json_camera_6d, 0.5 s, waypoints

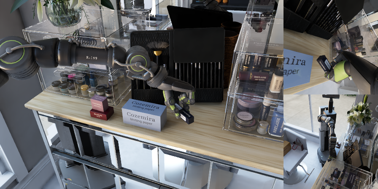R 124 51 734, 24 96 17, 91 -28 32, 9, tips 17 33 113, 19 65 113, 6 50 63, -12 47 57, -26 45 52. Camera 522, -6 -84 -54
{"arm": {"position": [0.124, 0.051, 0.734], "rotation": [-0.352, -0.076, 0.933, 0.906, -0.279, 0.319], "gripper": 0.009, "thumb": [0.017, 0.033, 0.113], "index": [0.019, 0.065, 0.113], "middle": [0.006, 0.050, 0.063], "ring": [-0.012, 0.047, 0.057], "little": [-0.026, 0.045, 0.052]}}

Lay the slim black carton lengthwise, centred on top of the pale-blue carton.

{"arm": {"position": [0.072, 0.017, 0.736], "rotation": [-0.598, 0.024, 0.801, 0.722, -0.418, 0.551], "gripper": 0.000, "thumb": [0.018, 0.037, 0.112], "index": [0.019, 0.062, 0.112], "middle": [0.006, 0.049, 0.065], "ring": [-0.012, 0.047, 0.058], "little": [-0.025, 0.045, 0.053]}}
